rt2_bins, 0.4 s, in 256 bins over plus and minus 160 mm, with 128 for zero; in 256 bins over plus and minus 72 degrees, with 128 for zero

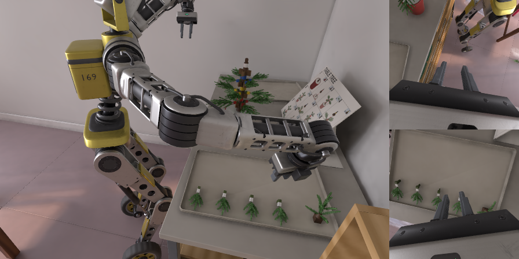R 431 -492 908, 5 38 -93, 100 -6 3, 25. L 396 431 1109, -20 -46 -87, -92 40 1, 36. Base. Camera 58 -858 1376, 24 79 -56, 96 -29 1

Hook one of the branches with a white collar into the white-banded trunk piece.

0 133 100 97 134 143 94 197 128 128 128 128 128 128 171 128 128 128
